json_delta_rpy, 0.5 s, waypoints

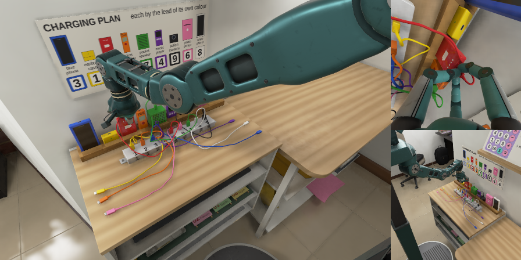R 657 160 116, 57 -4 -82, 82 4 57, 2, tips 0 2 144, 12 7 151, -10 6 151. Base. Camera 10 283 592, 61 -42 -67, -55 -83 1

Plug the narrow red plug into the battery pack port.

{"arm": {"position": {"x": -1.9, "y": 0.1, "z": -2.2}, "rotation": {"roll": 0.0, "pitch": 0.3, "yaw": 0.0}, "grip": 0.13, "thumb": {"thumb_x": 0.0, "thumb_y": 7.3, "thumb_z": -5.4}, "index": {"index_x": -29.8, "index_y": -16.9, "index_z": -22.9}, "middle": {"middle_x": 30.1, "middle_y": -17.0, "middle_z": -24.0}}}
